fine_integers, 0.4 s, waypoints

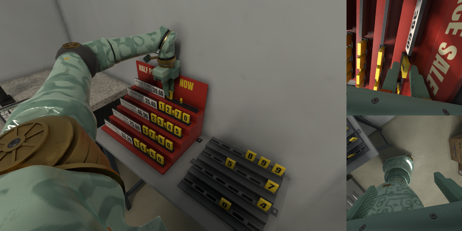R 313 -153 427, 0 0 -100, 0 -100 0, 110. L 454 601 189, 9 3 -100, 95 30 9, 22. Base. Head 56 38. Camera 119 72 552, 44 65 -62, 83 -56 0
31302,-15297,42681,-31413,-7,26,11000,45430,60124,18949,18280,24875,1162,2182,0,0,0,9785,6687

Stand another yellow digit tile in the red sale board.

31298,-15311,42684,-31411,-8,16,11000,45646,57500,23667,18273,24869,1172,2182,3,-9,-2,9769,6693
